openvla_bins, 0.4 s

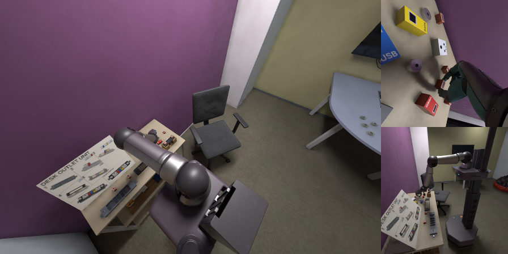R -310 87 1154, 32 18 93, -80 -48 36, 10, tips 14 28 124, 15 62 125, 7 44 69, -10 40 61, -21 40 56. Base. Camera 1776, 0 -60 -80

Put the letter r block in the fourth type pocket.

128 121 119 128 128 128 0 128 128 128 128 128 128 128 128 125 128 129 126 128 129 126 128 128 128
